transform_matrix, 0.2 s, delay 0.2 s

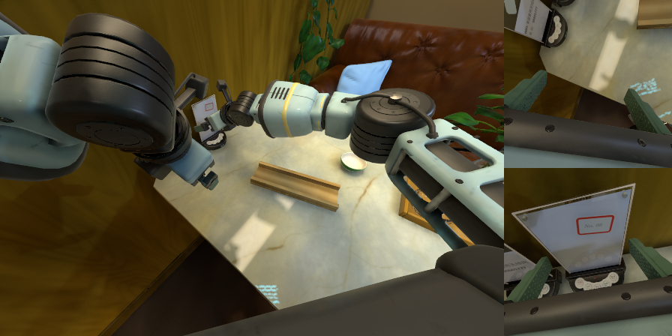R 778 27 105, 67 53 -53, 63 -78 2, 110. L 466 62 209, 47 4 -88, -64 -67 -37, 110. Base. Head -12 49. Camera 225 -15 452, 65 -13 -75, -20 -98 0
right matrix: 0.398 0.631 0.665 0.778 0.347 -0.775 0.528 0.027 0.849 0.020 -0.528 0.105; gripper: 0.110
left matrix: 0.608 -0.643 0.465 0.466 -0.739 -0.672 0.037 0.062 0.289 -0.366 -0.884 0.209; gripper: 0.110
base: 0.000 0.000 0.000
head: -0.201 0.849

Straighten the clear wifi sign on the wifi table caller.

right matrix: 0.399 0.632 0.664 0.735 0.347 -0.775 0.528 0.032 0.849 0.020 -0.529 0.113
left matrix: 0.608 -0.643 0.465 0.466 -0.739 -0.672 0.037 0.062 0.289 -0.367 -0.884 0.209
